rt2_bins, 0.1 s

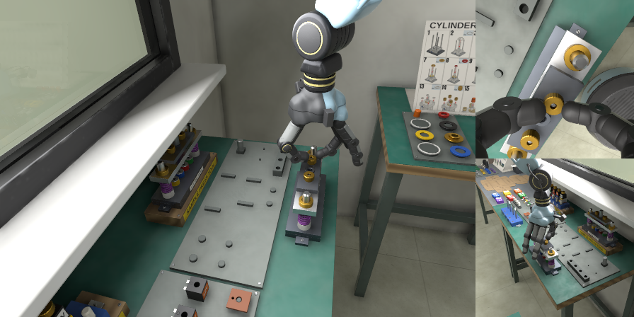R 725 -72 118, 0 0 -100, -82 -58 0, 15, tips 0 -21 158, 30 105 172, 0 17 160, -30 96 176. Camera 611 511 561, 37 -71 -60, -90 -42 -7

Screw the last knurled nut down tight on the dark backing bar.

0 128 128 128 128 128 169 225 128 127 128 128 128 128 128 128 128 128 128 128
